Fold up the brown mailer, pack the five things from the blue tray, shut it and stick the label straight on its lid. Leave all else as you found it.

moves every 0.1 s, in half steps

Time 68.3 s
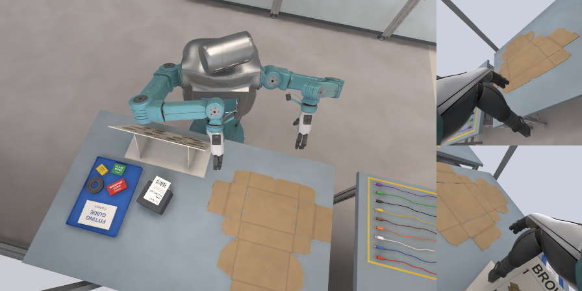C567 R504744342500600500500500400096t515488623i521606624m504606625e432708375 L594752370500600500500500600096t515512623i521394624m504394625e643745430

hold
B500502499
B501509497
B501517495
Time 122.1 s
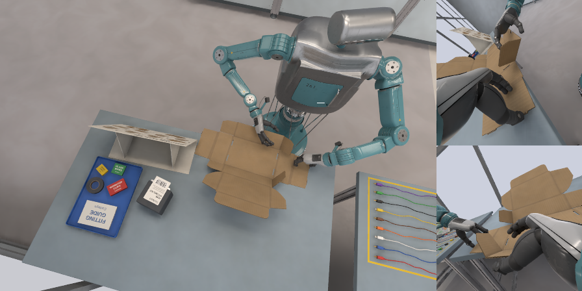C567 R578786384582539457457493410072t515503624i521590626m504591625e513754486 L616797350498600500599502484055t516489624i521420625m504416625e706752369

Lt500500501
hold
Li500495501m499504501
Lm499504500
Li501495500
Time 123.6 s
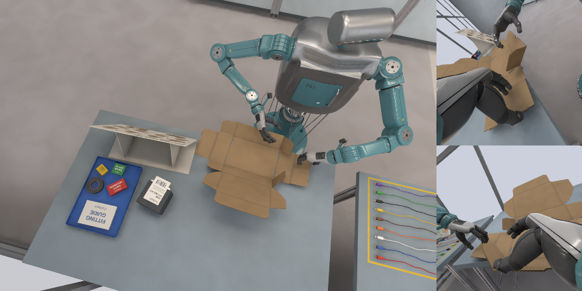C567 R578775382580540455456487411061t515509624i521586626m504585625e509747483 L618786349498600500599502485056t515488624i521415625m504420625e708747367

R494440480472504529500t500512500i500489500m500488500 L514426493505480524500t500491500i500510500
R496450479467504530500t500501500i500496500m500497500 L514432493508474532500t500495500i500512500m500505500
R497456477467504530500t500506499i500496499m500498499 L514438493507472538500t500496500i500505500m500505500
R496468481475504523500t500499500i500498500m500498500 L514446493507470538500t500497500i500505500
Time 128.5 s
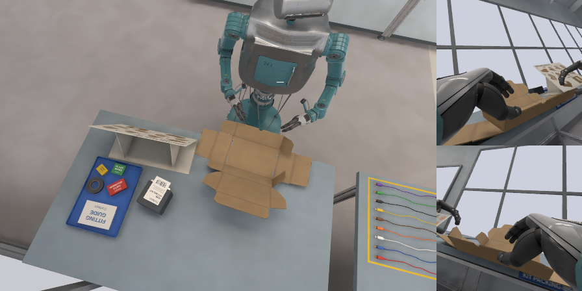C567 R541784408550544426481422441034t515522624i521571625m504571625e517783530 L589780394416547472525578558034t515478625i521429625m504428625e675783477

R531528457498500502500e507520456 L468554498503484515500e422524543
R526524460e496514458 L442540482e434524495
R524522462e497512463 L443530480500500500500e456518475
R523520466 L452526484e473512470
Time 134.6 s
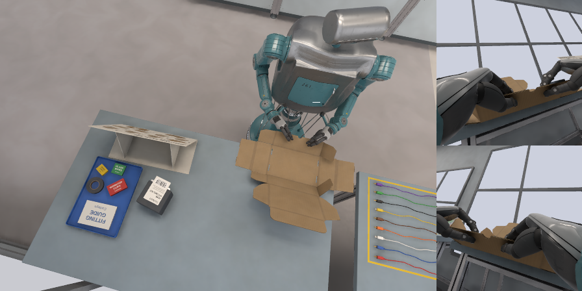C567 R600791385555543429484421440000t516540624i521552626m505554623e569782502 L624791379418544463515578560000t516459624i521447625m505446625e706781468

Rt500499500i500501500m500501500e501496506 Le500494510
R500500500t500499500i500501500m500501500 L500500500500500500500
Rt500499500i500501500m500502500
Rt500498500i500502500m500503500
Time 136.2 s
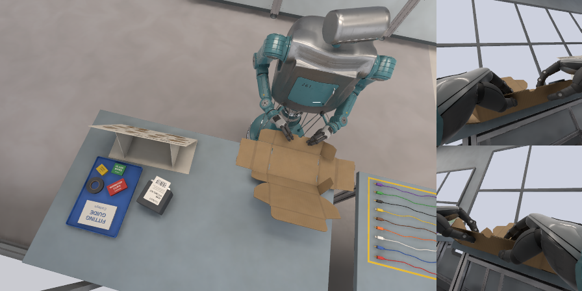C567 R600791385555544429485421440024t515527624i521567625m504566625e569781503 L624791379418544463515579560000t516459624i521447625m505446625e705781469

R459466549e455466548
R454446554e446456552
R461432539500498500500t500497500i500502500m500503500e437458538
R481440504503492507500t500492500i500508500m500509500e389478492
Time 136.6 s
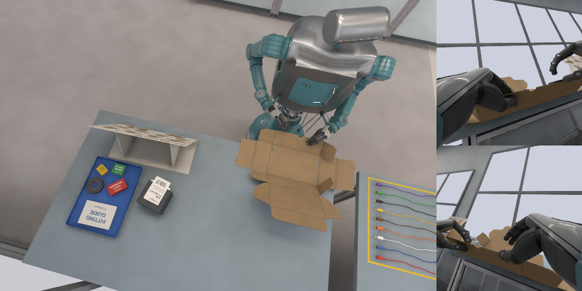C567 R591780395556544429486421440025t515527624i521567625m504567625e557773513 L624791379418544463515579560000t516459624i521447625m505446625e705780469

R495452473505486513500t500486500i500513500m500514500 Lt504472486m499511494
R503460458507484518500t500488500i500512500m500512500
R505474456506484520500 Lm500510495
R505490454508482522500e375446362 Lm502508496
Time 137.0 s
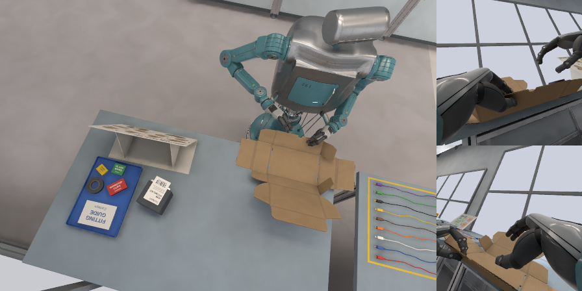C567 R592772388557554438502424436052t515513624i521581625m504581625e519766490 L624791379418544463515579560000t515459624i521447625m503447625e706781469

R506496452510482522500e414446372
R506496452509482524500e437444381
R508494453509482524500e453444388 Lm501510495
R508494451509480524500e466444395
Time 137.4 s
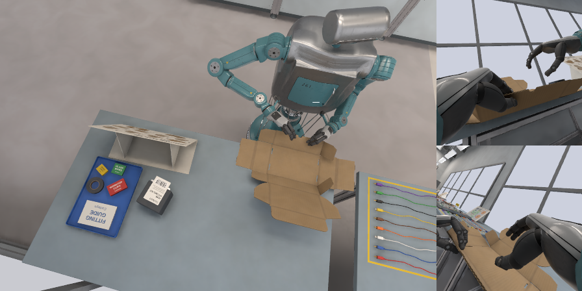C567 R593772379554567450523430432054t515512624i521581625m504582625e505755465 L624791379418544463515579560000t515459624i521447625m505446625e705781469

R508494451511480525500e477440401
R509494455511476525500e485432403
R510498459513474527500e491424404
R510500459512474531500e499416404
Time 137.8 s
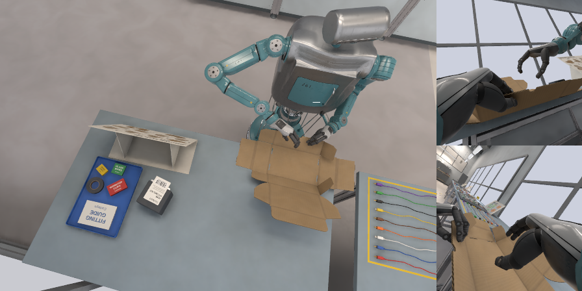C567 R595773370547580464547443433054t515512624i521581625m504582625e502741444 L624791379418544463515579560000t516459624i521447625m505446625e705781469

R510502461514472533500e509404404
R510504463516468534500e522394404
R511506467514468533500e536380405
R508508469514470533500e548390414
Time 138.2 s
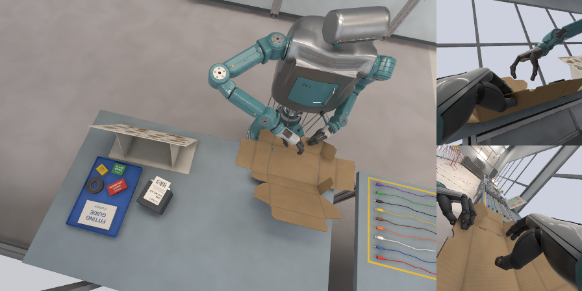C567 R597775363532593481572463442054t515512624i521581625m504582625e506720424 L624791379418544463515579560000t516459624i521447625m505446625e705780470

R509522467514474533500e551438429
R519540467514476531500 Lm499511494
R525556468514474531500
R528562465512474533500 Lm500510495
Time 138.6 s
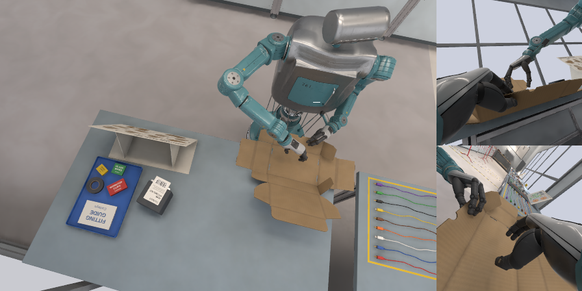C567 R599783356511599495588488454054t515512624i521581625m504582625e518714409 L624791379418544463515579560000t515459624i521447625m502447625e705781469

R522560472509478526500 Lm502508496
R516552481507484518500
R508548489504492509500
R503546496501498504500 Lm501509495
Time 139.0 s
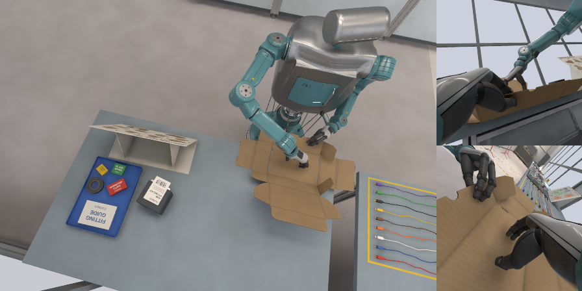C567 R602794352497600502594503466054t515512624i521581625m504582625e529720401 L624791379418544463515579560000t515459624i521447625m504446625e705781469

R500532500
R496522501
Ri500503501m500502501
Ri499504501
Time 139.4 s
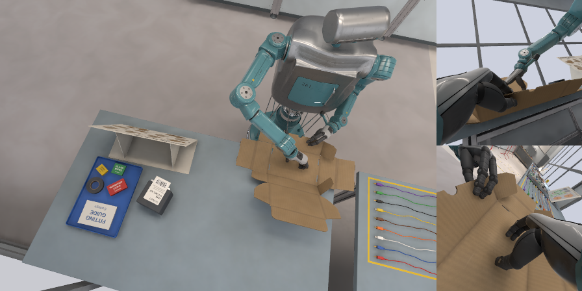C567 R603796351499600501594501465052t515512624i522579625m504580625e530722401 L624791379418544463515579560000t515459624i521447625m503446625e705781469

R495520503
Ri499505501 L497496493511500498500
Rm500503501 L493486486526500495500
Ri499506500 L491478482534500493500e649486332
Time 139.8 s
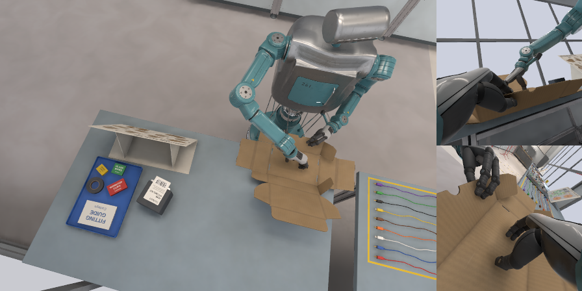C567 R603796352499600500594501465053t515512624i521579625m504581625e529722401 L624790378419548467516573566000t515459624i520447625m503446625e715781461

Re509496494 L494480480540500492500
Ri499507500 L494486480545502489500
Ri499508501m500504501 L494486480546502487500
L492488478548502487500
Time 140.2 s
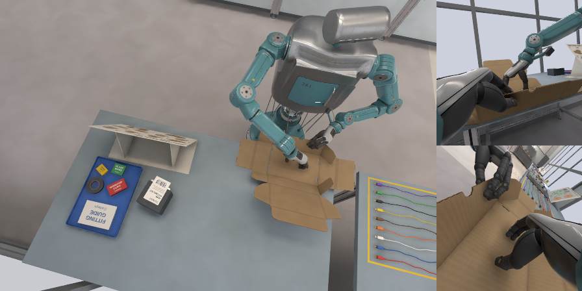C567 R603796352499600500594501466053t515512624i521580625m504581625e530721401 L623787375423562484520548585000t515459624i520447625m503446625e734774425

Ri499508501 L493490474548502487500
Ri500508500m501503501 L491492474548502487500
Ri500509500 L491494472548502487500
L491496474546502487500
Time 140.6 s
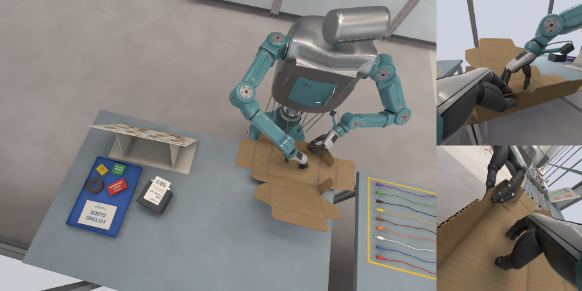C567 R603796351499600500594501465053t515512624i521580625m504582625e530721401 L622786370429570507524514596000t515459624i520447625m503446625e733767405

L491498474541500488500
Ri499510501m500503502 Lt502485494i500510496m501505498
L498500502493500503500t500499500i500499500m500500501
L503502517469500510500t500501500m500499500e517514538
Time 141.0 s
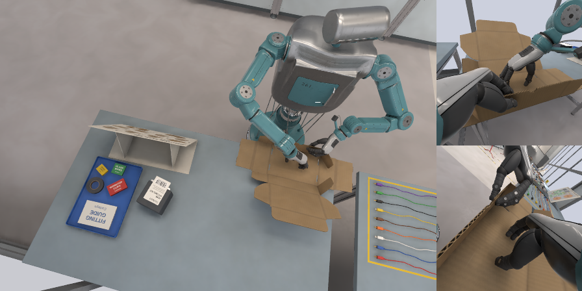C567 R603796351499600500594501466054t515512624i521580626m504582625e529721401 L621786368432572517524499597000t515460624i521447625m504446625e731765399

Ri499511500 L503504523457500512500t500501500i499498500m500498500e521522559
L505506524452500513500t501501499i500498500m500498499
L506508522452498513500t501501500i500497500m500497500
Rm500503501 L508510522452498513500t501508500i500491500m500492500
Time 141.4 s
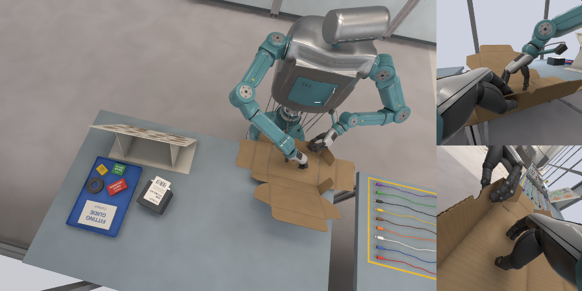C567 R603796351499600500594501466055t515512624i521583626m504582626e529721401 L622786373426567495523532592004t515463624i520444625m504443625e734770413

Ri500508499 L508512522452500513500t501513499i500489500m500489500
L506514522457500512500t500511499
L504514519461500510500t500505500
Ri500504500 L521504519472500507500i501498500
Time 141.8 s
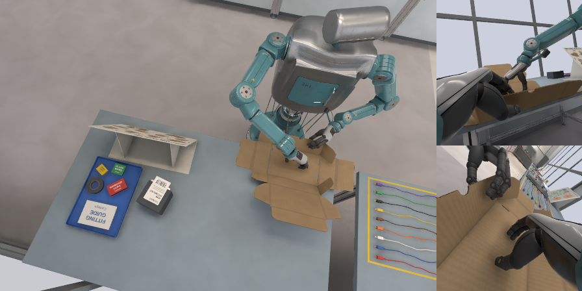C567 R603796351499600500594501465056t515512624i521586625m505581625e530721401 L623788377421555475519562577026t515474624i520434625m503433625e731777438

Ri500503500 L551482523487500502500e518476583
Ri500501500 L578462520499498506500t500505500i500494500m501494500e539452577
Rt500501500i500502500m499502501 L593458513509494516500t500511500i500489500m501489500
Rt501500500i500497501m499502501 L605468507517492526500t500513500i500487500m500487500
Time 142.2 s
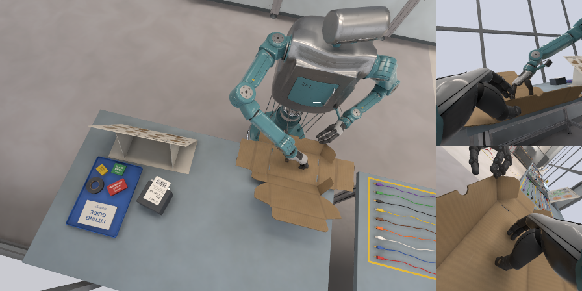C567 R603796351499600500594501465056t515512624i521586625m505581625e530721401 L638782381418550472514565575036t515479624i521427625m504427625e735769458

Ri501496501 L616482499525490536500
Rt500499500i501495501 L617512489528486542500
Ri501495500 L601554478530486545500
Ri501494500 L583588472528486542500i500499500
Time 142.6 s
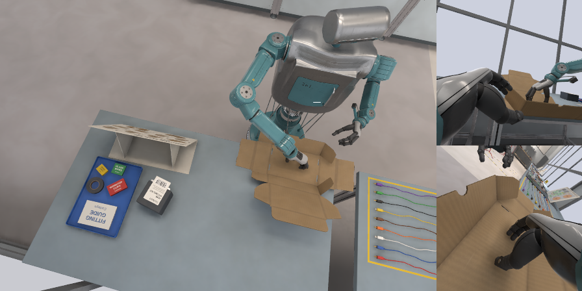C567 R603796351499600500594501465056t515512624i521585625m504581625e530722401 L660783380409532474492550586054t515488624i521419625m504418625e723766479

Rm500503501 L570606469525488540500
Ri501494500 L550602457520490531500
Ri500493500 L521582437514494519500
L497546424508498510500
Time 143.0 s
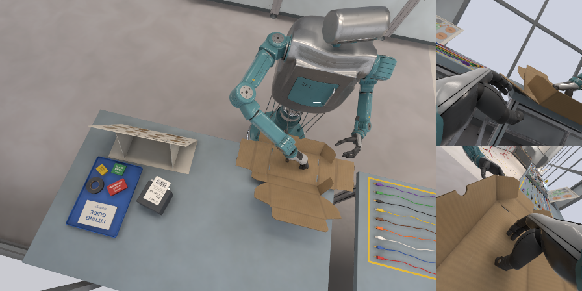C567 R603796351499600500594501465056t515512624i521585625m504581625e530721401 L671801373406515471477534591055t515488624i521418625m504418625e716776470

Ri500492500m499504501 L483506423505500503500
Rm499505501 L477464442508504500500
Ri500491500 L474428468512508500500
L467410483518512504500
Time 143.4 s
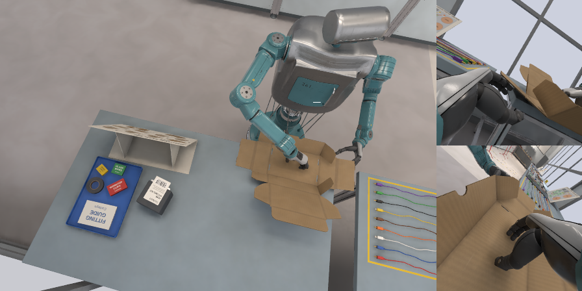C567 R603796351499600500594501465056t515512624i521584625m504580625e530721400 L667797359404514475479527594055t515488624i521418625m504418625e723777459

Ri501490500m500506501 L454410485522520504500
L438418481522524500500
Ri501490500 L426426481522526494500
Ri500490500m500505502 L424442484518524489500
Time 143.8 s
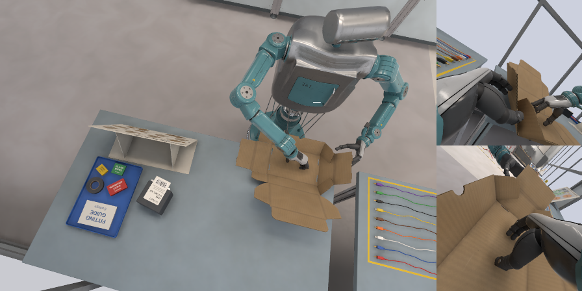C567 R603796351499600500594501465056t515512624i521583625m504582625e530721400 L654779357402516493495511599055t515488624i521418625m504418625e744765439

Ri500490500 L433464488513520488500
Ri500489500 L441478490511516488500
L442482492509516486500
Rm500504501 L442490496504512480500e491454402
